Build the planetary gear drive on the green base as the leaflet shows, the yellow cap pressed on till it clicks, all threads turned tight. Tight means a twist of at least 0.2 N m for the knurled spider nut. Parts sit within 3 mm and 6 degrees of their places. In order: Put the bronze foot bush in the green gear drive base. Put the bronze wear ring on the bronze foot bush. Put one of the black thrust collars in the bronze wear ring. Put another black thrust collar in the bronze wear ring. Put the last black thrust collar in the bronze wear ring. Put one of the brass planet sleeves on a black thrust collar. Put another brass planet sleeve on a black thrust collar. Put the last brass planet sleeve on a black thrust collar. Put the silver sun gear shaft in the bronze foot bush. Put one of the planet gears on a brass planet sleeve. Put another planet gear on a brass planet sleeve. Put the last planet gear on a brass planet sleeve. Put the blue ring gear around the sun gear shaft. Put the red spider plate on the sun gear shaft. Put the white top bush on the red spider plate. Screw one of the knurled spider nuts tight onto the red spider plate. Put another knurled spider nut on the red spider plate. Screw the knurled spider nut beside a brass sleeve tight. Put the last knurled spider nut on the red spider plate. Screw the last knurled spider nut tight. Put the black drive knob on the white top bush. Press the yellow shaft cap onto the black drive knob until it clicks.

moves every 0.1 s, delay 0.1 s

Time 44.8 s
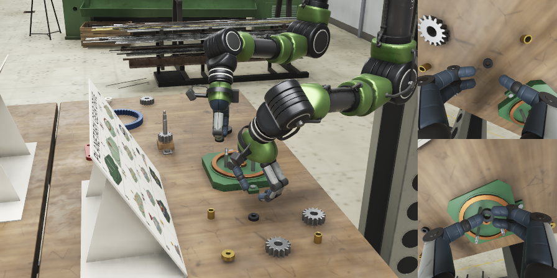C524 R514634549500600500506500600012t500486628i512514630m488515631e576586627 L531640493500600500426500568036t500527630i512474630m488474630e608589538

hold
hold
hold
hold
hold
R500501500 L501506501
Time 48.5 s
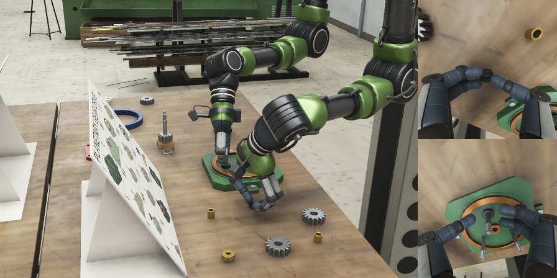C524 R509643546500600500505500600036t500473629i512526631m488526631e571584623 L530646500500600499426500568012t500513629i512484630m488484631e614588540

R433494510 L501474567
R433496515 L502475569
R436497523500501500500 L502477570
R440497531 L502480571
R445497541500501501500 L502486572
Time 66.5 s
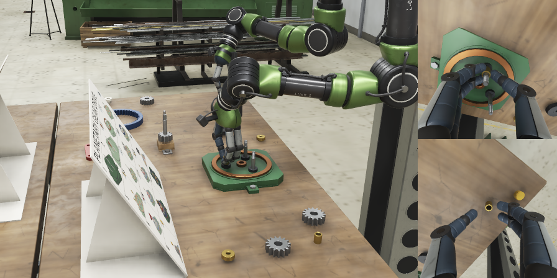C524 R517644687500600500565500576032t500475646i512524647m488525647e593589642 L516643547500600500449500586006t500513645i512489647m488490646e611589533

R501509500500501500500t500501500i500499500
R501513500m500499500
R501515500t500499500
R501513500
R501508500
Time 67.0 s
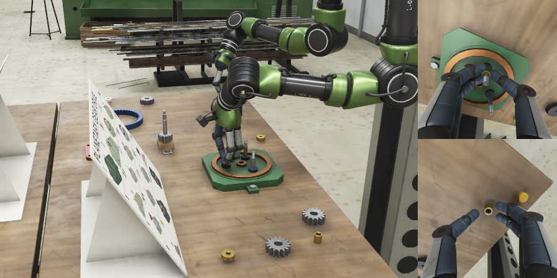C524 R517649687500600500566500575028t500477645i512522646m488522647e593589642 L516643547500600500449500586006t500513645i512489647m488490646e611589533

hold
hold
hold
Rt500504500i500496500m500496500 Lt500497499i500504498m500502500
Ri500495500m500495500 Lt500499500i500501500m500501500
Rt500504500i500495500m500495500 Lt500501500i500499500m500499500
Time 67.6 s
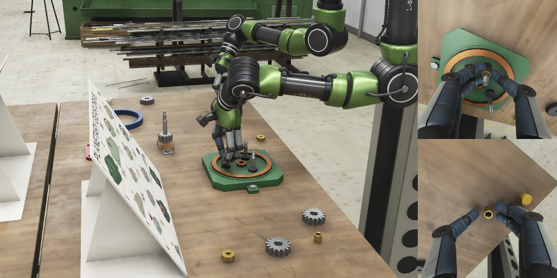C524 R517651687500600500566500575025t500479645i512521647m488521647e593589642 L516643547500600500449500586007t500513645i512489647m488490647e611589533

Rt500505500i500495500m500495500 Lt500502500i500498500m500498500
Ri500495500m500495500 Lt500504500i500497500m500497500
Rt500504500i500495500m500495500 Lt500505500i500496500m500496500
Rt500505500i500495500m500495500 Lt500507500i500490499m500490499
Ri500495500m500494500 Li500492500m500491500
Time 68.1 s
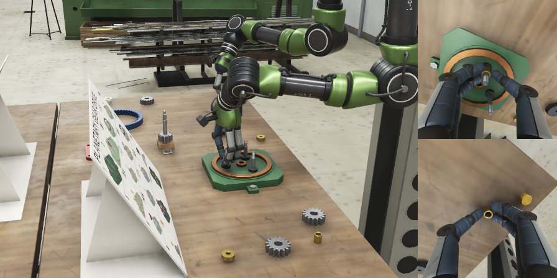C524 R517651687500600500566500575011t500485645i512513647m488513647e593589642 L516643547500600500449500586016t500518645i512485647m488486647e611589533

Rt500502500i500495500m500494500 Lm500494500
Ri500499499m500498499 Lt500502500
Rt500505498i500497498m500497498
Rt500507497m500497498
R501498499i500496498m500496498 L501497500
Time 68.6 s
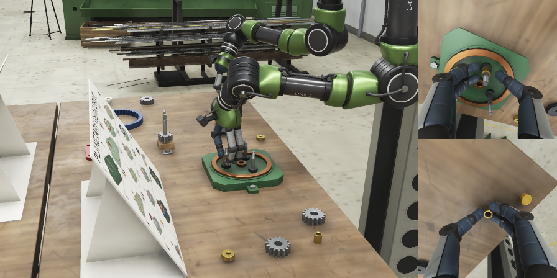C524 R517651687500600500566500575007t500487645i512511646m488511647e593589642 L516643547500600500449500586028t500523645i512478647m488479647e611589533

R501489498i500496499m500495498 L501488500
R501479493500499500500 L502477499
R502475477500496500500 L503464497
R504477458500493500500 L505457493500499500500
R506483442500490500500 L513462479500496500500
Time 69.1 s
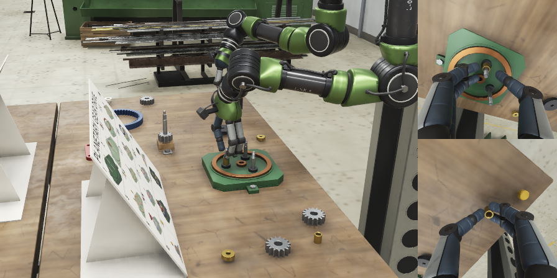C524 R518644682500600500564500577006t500488645i512511647m488511647e596589639 L516635546500600500449500586028t500523645i512478647m488479647e611589533

R506487435500489500500 L521475462500494500500
R506491432500489500500 L529492449500492500500
R507492431499489500500 L532503443500491500500
R507493431499489501500 L534510442500491500500
R506493431499489501500 L534512441499491500500
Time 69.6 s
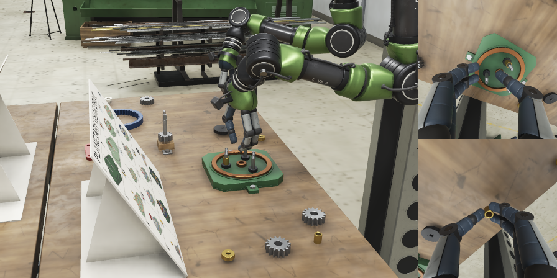C524 R521639654501600501551499586006t500488645i512511647m488511647e610587636 L526628529500600501441499580028t500523645i512478647m488479647e620587538

R506493431499488500500 L534513441499491500500
R505493431499488500500 L533513440499490499500
R506493431499488500500 L534513440499490499500
R505494431499489500500 L533513440499490499500
R505493431498489500500 L534513440499491499500
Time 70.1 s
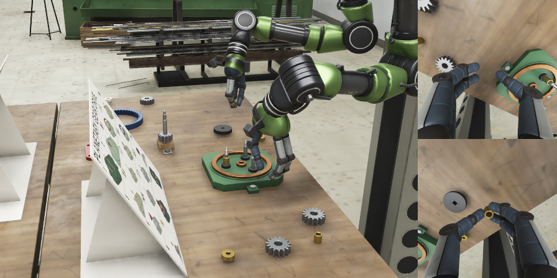C524 R524636625500600501535499594006t500488645i512511647m488511647e616586645 L542633504500600501430499571028t500523645i512478647m488479647e618587547

R505493431498489501500 L533512440499491500500
R506493431498489500500 L533512441499491500500
R506493430499489500500 L532512443499491499500
R505493430499489500500 L527510453499492499500
R505493430499488500500 L520507464499494499500
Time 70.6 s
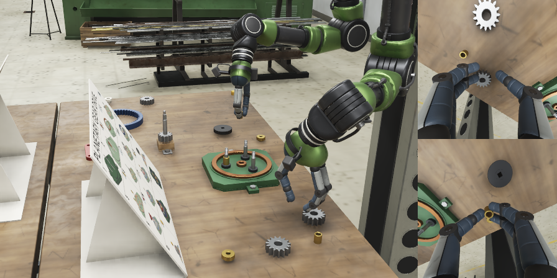C524 R527634595500600501520499598006t500488645i512511647m488511647e606588650 L556638479499600501421499561028t500523645i512478647m488479647e608588544

R505493430499489500500 L512504479
R506493431499489500500
R506494431499489500500
R505494431499488500500
R505496432499489500500
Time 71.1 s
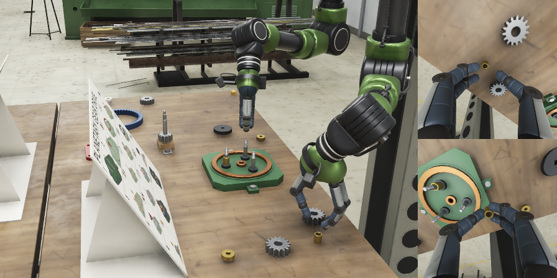C524 R530631566500600501503499600006t500488645i512511647m488511647e590589641 L560640472500600500418500558028t500523645i512478647m488479647e606589542

R505497435499489500500
R504498446499491500500t500504499i500495498
R504498460499493499500
R502498477
hold
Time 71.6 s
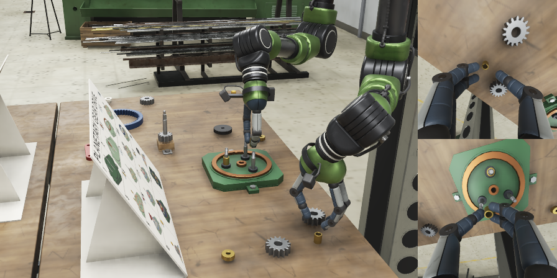C524 R533630542500600501489499599006t500487645i512511646m488511647e581587627 L560640472500600500418500558028t500523645i512478647m488479647e606589542

R501499498
hold
R501499501499500501500
hold
R501500501
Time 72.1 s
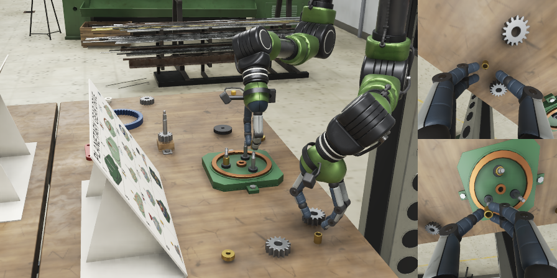C524 R533630540500600500488500599006t500487645i512510646m488511647e581587627 L560640472500600500418500558028t500523645i512478647m488479647e606589542

hold
R501501501 L502504501
R501503502 L503513501
R501505502 L504520502
R501508502 L503522502
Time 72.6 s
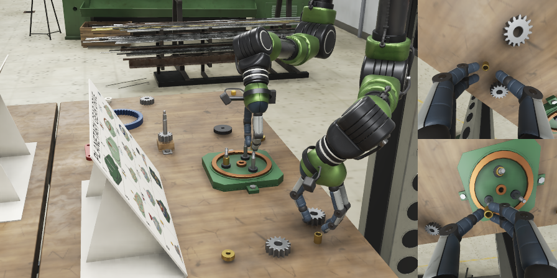C524 R533631540500600500488500599006t500487645i512510646m488511647e581587627 L561644472500600500418500558028t500523645i512478647m488479647e606589542

R501511501 L502519501
R501515501 L501515501
R501519501 L501510501
R501522501
R501522502500499500500
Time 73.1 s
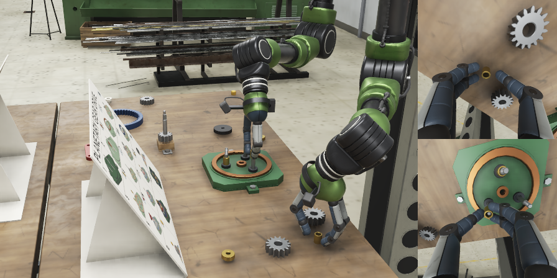C524 R533638540500600500488500599006t500487645i512510646m488511647e581587628 L561650472500600500418500558028t500523645i512478647m488479647e606589542

R501518501
R501513501
hold
hold
hold
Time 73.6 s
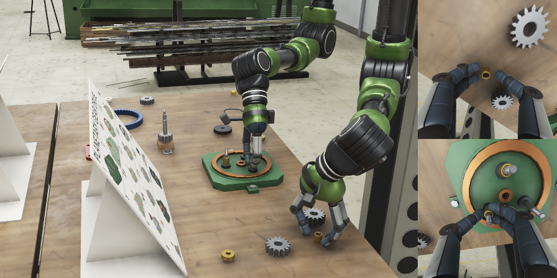C524 R533644540500600500487500599006t500487645i512510646m488511647e581587628 L561650472500600500418500558028t500523645i512478647m488479647e606589542

hold
Rt500503499i500498499m500498499 Lt500496500i500506500m500505500
Rt500501500i500499500m500499500
Rt500498500i500502500m500502500 Lt500496500i500506500m500505500
Rt500497500i500503500m500503500 Lt500496500i500506500m500505500
Rt500496500i500504500m500504500 Lt500496500i500506500m500505500
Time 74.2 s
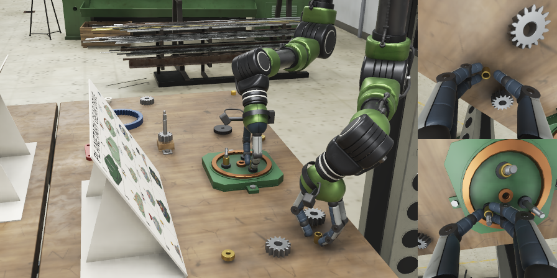C524 R533644540500600500487500599010t500485645i512512647m488513647e581587628 L561650472500600500418500558017t500518645i512485647m488484647e606589542

Rt500492500i500509500m500509500 Lt500496500i500506499m500505500
Ri500509500m500509500 Lt500496500i500506499m500505500
Rt500495500i500506500m500506500 Lt500496500i500505500m500505500
Ri500503500 Lt500501500i500500501m500501500
Lt500497499i500502499m500503499
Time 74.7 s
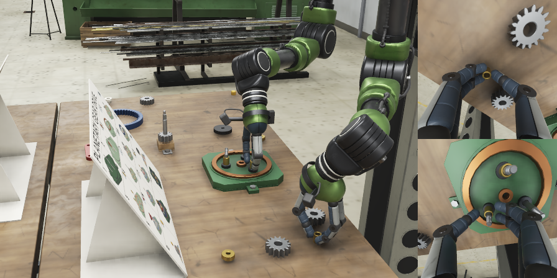C524 R533644540500600500487500599027t500477646i512521647m488522647e581587628 L561650472500600500418500558008t500515646i512491647m488489647e606589542

Lt500495498i500503498m500504498
hold
R501494501 L500494501t500494498i500504498m500505498
R501485501 L499483503
R498472503 L492475511
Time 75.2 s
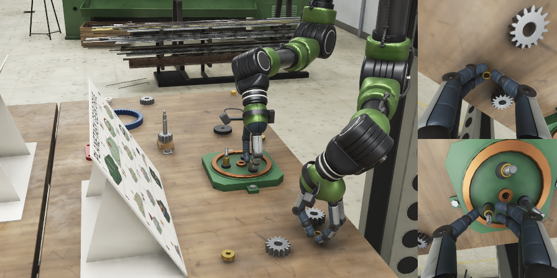C524 R533642540500600500487500599028t500477646i512522647m488522647e581587628 L561649472500600500418500558006t500514645i512491646m488490647e607588542

R494461507 L480472524i500503499
R484460515501501500500 L468474536500501500500
R471468524 L460479545500502500500
R459478533502502500500 L458482550500503500500
R452486538502502500500 L459485553
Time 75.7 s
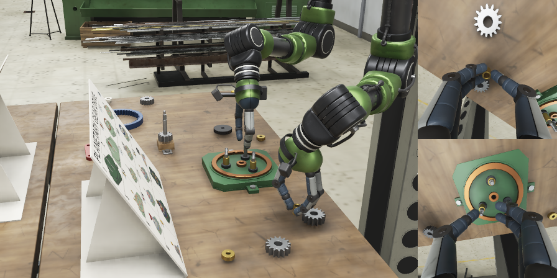C524 R524628547500600501489499599028t500477646i512522647m488522647e578587628 L547638486501600499419501559006t500514645i512491646m488490647e612588545

R450490540503502500500 L463485556501502501500
R450493540 L469485560501502501500
R450493540503502500500 L478484563501503501500
R450493540 L485484566
R449493541503502501500 L493485568500502501500
